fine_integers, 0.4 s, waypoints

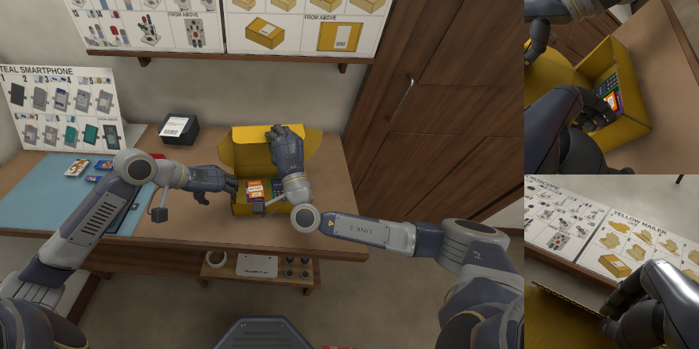R 559 -21 205, 92 31 -26, 26 3 96, 2, tips 14 37 124, 20 52 125, 4 55 126, -13 55 123, -28 50 110. L 445 121 80, 19 -9 -98, -23 96 -13, 61, tips 15 -9 124, 21 -85 125, 4 -85 125, -12 -85 122, -27 -87 110. Base. Head 0 50. Camera 105 0 585, 64 0 -76, 0 -100 0
55888,-2066,20484,12536,16393,13124,152,1408,3713,12383,2018,5232,12517,388,5498,12607,-1320,5462,12346,-2794,5048,10958,44474,12080,7963,-3655,29394,-1659,6076,1523,-927,12437,2088,-8500,12485,406,-8506,12514,-1235,-8493,12169,-2745,-8696,10951,0,0,0,-11,8712

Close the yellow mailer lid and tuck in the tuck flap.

55007,-2288,21311,13861,17434,12400,1055,1457,3136,12351,1960,5800,12442,386,5985,12510,-1349,5926,12247,-2801,5805,10939,44450,12442,6411,-3636,29723,-868,5757,1529,-965,12439,2091,-8555,12536,591,-7665,12738,-1234,-8509,12170,-2737,-8695,10951,5,-12,-3,-15,8712
